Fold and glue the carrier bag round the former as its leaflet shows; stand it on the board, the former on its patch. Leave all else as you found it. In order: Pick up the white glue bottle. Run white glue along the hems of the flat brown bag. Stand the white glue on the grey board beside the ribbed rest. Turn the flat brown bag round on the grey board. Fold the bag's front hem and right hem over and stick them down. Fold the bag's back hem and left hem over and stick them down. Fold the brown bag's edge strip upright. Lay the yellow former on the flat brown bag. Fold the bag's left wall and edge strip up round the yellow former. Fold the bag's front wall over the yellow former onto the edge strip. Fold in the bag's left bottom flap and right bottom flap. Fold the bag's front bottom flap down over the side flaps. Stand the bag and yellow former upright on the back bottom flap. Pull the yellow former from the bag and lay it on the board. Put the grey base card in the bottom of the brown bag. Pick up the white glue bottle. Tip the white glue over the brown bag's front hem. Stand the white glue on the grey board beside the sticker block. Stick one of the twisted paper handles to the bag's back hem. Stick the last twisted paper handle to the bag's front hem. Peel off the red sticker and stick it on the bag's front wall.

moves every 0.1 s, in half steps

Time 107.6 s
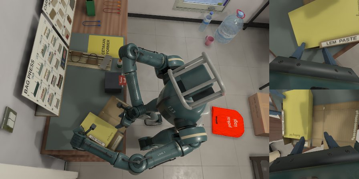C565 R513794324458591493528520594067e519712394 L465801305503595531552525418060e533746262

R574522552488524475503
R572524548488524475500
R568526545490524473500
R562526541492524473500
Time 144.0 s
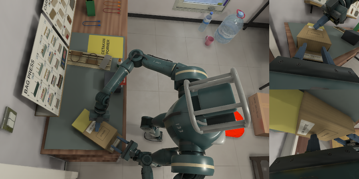C565 R480793309487575436598521504000e533740404 L509800296417521552553500585050e558762197

hold
L500500500
hold
hold
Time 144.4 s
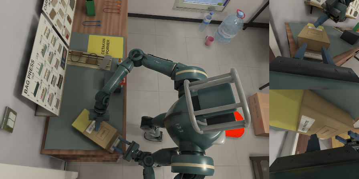C565 R480792309487575436598520504000e533740404 L510800295417521552553500585050e559762196

hold
R507496505506496516500 L496500475490510500500
R514490508511494530500 L491498450478518500500
R519486511514492536500 L488494438473524500500
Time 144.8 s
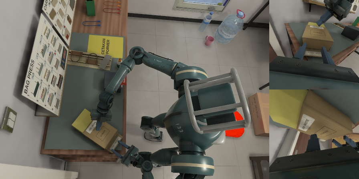C565 R482790310478576439594533508000e533737406 L509799288422527556560508580050e561755191

R517486514514492536500 L483492444472528502500
R512490518513492534500 L474494450472528505500
R509490519514492529500 L471494455473528508495
R506492519513492526500 L468494463474530509500
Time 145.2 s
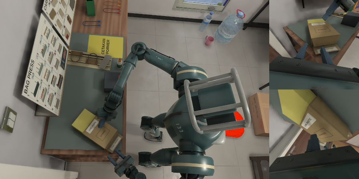C565 R484788314463575445583553517000e535733411 L504798278433536565574525562045e567741184

R505494521513492524500 L466494469476530510493
R504496522512492521500 L463494476476530513500
R501498523512492518500e508488513 L464496482478528514496
R500500517508494513500 L469498488482522512500e511524498
